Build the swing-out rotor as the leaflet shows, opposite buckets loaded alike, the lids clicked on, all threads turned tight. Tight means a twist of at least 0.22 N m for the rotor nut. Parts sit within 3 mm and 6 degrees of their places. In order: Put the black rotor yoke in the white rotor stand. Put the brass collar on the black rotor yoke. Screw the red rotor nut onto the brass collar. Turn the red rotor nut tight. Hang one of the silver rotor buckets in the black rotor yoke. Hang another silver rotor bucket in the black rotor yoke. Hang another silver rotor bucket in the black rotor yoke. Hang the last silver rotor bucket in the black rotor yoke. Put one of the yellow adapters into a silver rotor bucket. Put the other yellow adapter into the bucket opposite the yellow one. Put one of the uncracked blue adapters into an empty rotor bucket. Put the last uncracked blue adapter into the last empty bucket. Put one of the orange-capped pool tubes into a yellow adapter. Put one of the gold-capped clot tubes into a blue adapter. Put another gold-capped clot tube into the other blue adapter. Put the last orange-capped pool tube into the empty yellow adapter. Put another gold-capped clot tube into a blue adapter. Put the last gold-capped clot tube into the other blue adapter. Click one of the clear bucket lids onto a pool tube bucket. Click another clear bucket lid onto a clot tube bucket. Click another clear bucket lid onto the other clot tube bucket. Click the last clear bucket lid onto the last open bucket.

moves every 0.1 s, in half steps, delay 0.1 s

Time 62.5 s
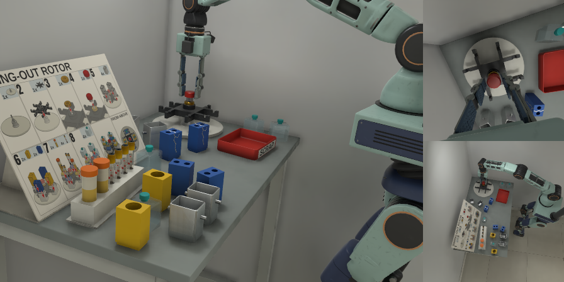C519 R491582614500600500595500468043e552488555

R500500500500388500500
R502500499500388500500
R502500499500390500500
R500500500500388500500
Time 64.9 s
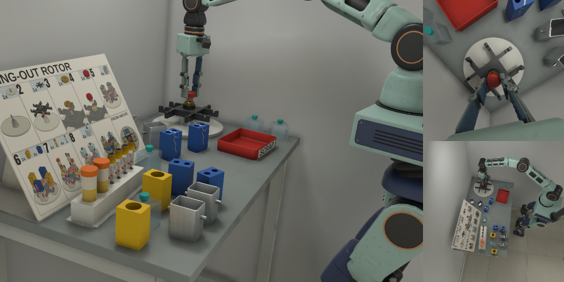C519 R491582615500600501429501429034e564489571

hold
hold
R502500499500548500500
R502500499500596500500
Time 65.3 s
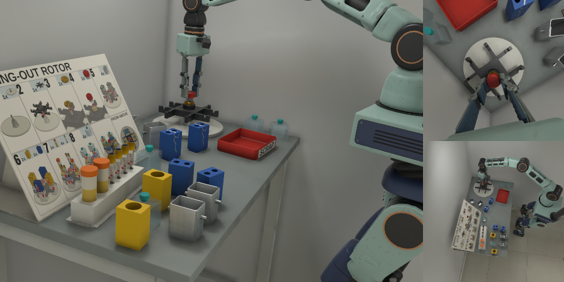C519 R491582615500600500426501433034e564489571

R502500499500610500500
R500500500500612500500
R499500498500614500500
R499500498500612500500
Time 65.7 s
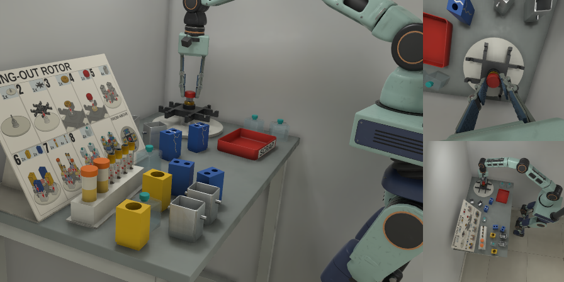C519 R491582615500600500400500510034e562488569

R499500498500612500500
R499500498500612500500
R497500499500612500500
R497500499500610500500
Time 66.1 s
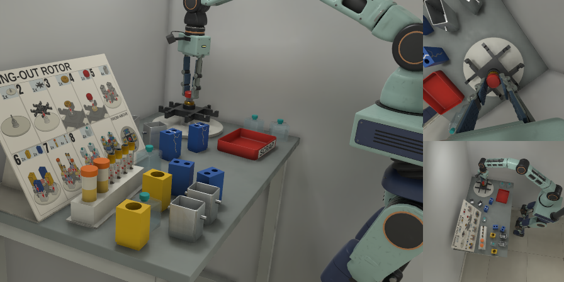C519 R492582615500600500442500581034e560487566

R497500499500612500500
R497500499500614500500
R498500501500612500500
R497500502500612500500
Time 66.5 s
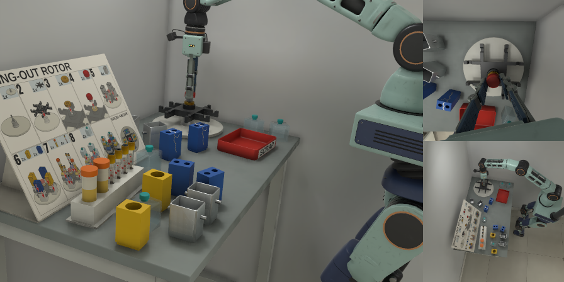C519 R492582614500600500524500597034e558486563

R497500502500610500500
R497500502500612500500
R497500502500612500500
R497500502502612499500e485506479
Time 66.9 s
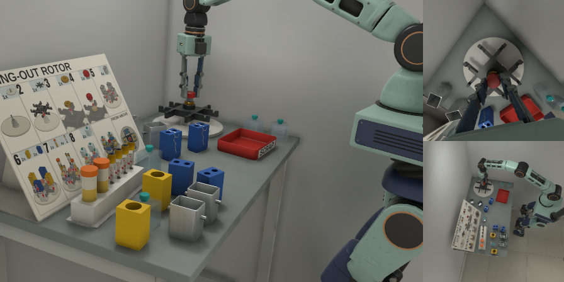C519 R492582614500600500588500547034e555487559

R498500504502612499500
R498500504500610500500
R499500503502612499500
R499500503502612499500
